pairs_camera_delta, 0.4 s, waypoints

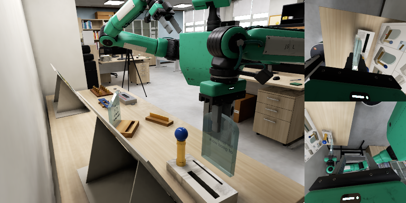R 93 -305 826, 53 84 -14, 62 -27 74, 62. L 177 64 506, 3 95 31, -89 17 -43, 15. Camera 411, -4 -95 -31

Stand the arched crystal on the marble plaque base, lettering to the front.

R: position x=-1 y=+0 z=+1 rotation rx=+0.4 ry=+0.2 rz=+0.5 | L: position x=+4 y=+13 z=-8 rotation rx=-0.4 ry=+0.1 rz=+0.1 grip=-15
